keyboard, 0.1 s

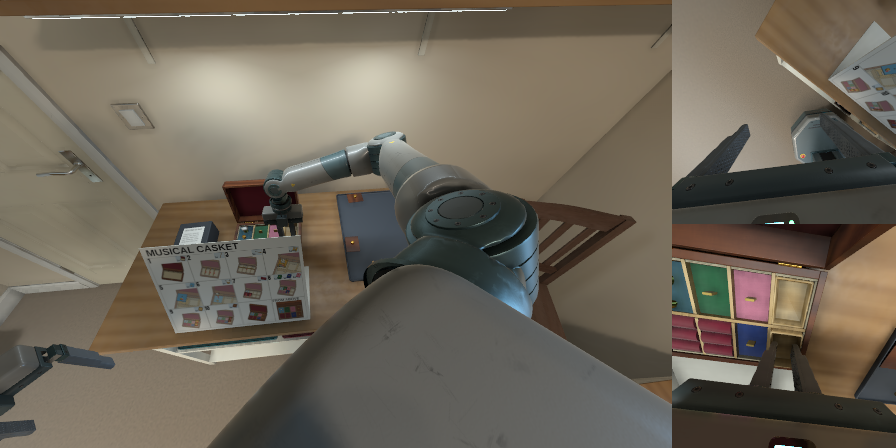R -175 720 462, 2 98 -22, 100 0 8, 26. L -549 579 7, 0 100 0, 64 0 76, 128. Base. Head -50 52. Camera 769, 0 79 61, 100 0 0

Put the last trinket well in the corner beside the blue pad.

R> f2 z4
